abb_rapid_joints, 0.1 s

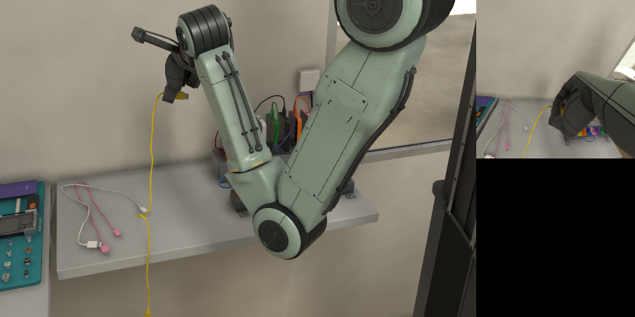R joints 39 14 142 -30 -107 44, 400 -369 1203, 35 -24 -91, -16 -97 19, 0, tips 23 48 129, 26 62 131, 8 54 75, -14 52 67. Torso joints 757. Camera 285 672 1612, -2 -88 -47, -100 2 -1
MoveAbsJ [38.9,13.7,142.0,-30.3,-107.2,43.7], vmax, fine, tool0;
g_MoveTo 0.0;
Set_thumb [22.9,48.0,129.4];
Set_index [25.5,62.0,131.3];
Set_middle [8.3,54.5,75.3];
Set_ring [-13.7,51.6,67.3];
Set_torso [756.6];

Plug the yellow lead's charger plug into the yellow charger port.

MoveAbsJ [43.4,16.7,141.4,-28.0,-107.9,41.6], vmax, fine, tool0;
Set_thumb [24.7,63.4,120.2];
Set_index [28.2,47.0,121.1];
Set_middle [8.3,54.5,75.4];
Set_ring [-13.7,51.5,67.4];
